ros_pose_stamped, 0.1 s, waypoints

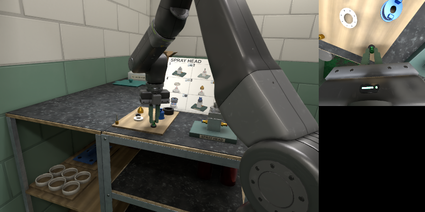R 595 129 950, 0 0 -100, 8 -100 0, 12. Base. Camera -134 236 1237, 94 -16 -30, -16 -99 3
pose: {position: {x: 0.5950, y: 0.1288, z: 0.9503}, orientation: {x: -0.999, y: -0.039, z: 0.000, w: 0.000}}
gripper: {position: 0.0124}
base: {forward: 0.0000, left: 0.0000, turn_left: 0.000}

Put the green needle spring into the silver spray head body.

pose: {position: {x: 0.5898, y: 0.1111, z: 1.0237}, orientation: {x: -0.999, y: -0.039, z: -0.002, w: 0.001}}
gripper: {position: 0.0087}
base: {forward: 0.0001, left: 0.0002, turn_left: 0.000}
